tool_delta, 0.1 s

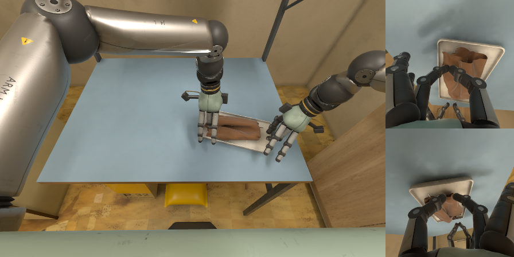R 278 526 342, -39 92 1, -29 -11 -95, 12, tips 0 -16 145, 23 102 129, 0 14 147, -23 101 131. L 69 515 381, 11 98 -16, 28 13 95, 0, tips 0 7 144, 23 -82 143, 0 -7 148, -23 -82 143. Base. Camera 575, 0 82 57, 100 0 0

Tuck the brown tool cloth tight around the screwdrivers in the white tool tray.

R500500500500500500501t500500499i500499500m500500500r500502498 L501499501t500501499i500490494m500502498r500490494 B500500500
